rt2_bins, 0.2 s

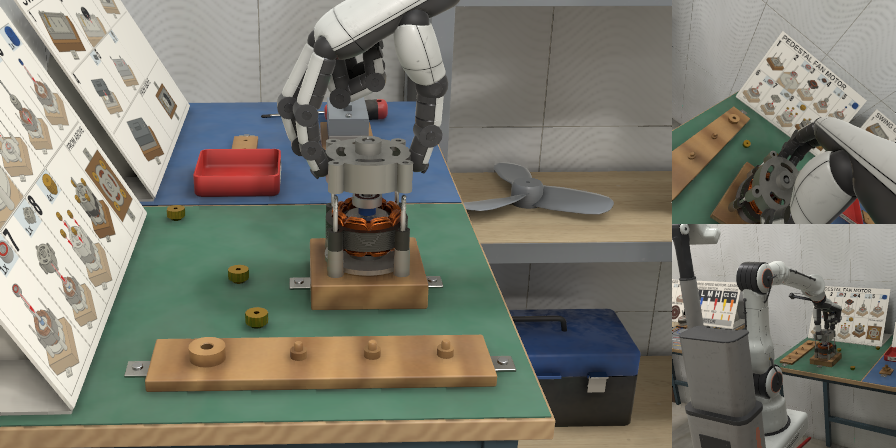R 611 -12 144, 0 0 -100, 100 -5 0, 75, tips 22 17 177, 34 113 178, 9 113 178, -14 61 79, -31 59 72. Camera 729 882 450, -9 -92 -39, -100 10 0

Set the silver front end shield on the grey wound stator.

0 128 128 124 128 128 128 143 128 128 128 128 128 128 128 128 128 128 128 128 128 128 128
